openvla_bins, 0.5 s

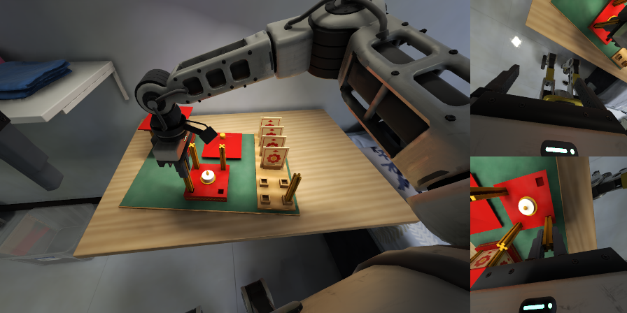R -132 35 442, 0 70 72, -5 71 -70, 16. L -257 36 168, 0 70 72, 94 -24 23, 110. Base. Head -19 46. Camera 1235, 0 -70 -72

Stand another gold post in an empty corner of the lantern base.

129 134 134 128 127 129 0 128 128 128 128 128 128 255 128 128 128 128 128
